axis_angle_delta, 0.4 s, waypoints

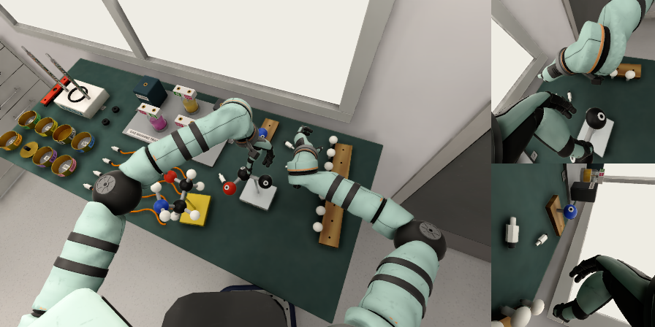R 600 -291 110, 43 -66 -62, 87 48 9, 51, tips 13 8 105, 18 72 106, 3 71 105. L 485 -114 181, -40 23 -89, -55 72 44, 53, tips 12 -6 104, 18 -72 105, 3 -72 105. Base. Camera 148 -155 850, 46 10 -88, -2 -99 -13

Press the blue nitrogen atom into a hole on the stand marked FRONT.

right position: 8.3 4.1 -1.8; rotation: 0.75 0.65 0.09 25.7; gripper: 5.1; thumb: 0.0 0.0 0.0; index: 0.0 0.0 0.0; middle: 0.0 0.0 0.0
left position: -0.4 -0.7 -0.1; rotation: -0.89 0.34 -0.30 8.1; gripper: 5.3; thumb: 0.0 0.0 0.0; index: 0.0 -0.1 0.1; middle: 0.0 0.0 0.0
base: 0.0 0.0 0.0
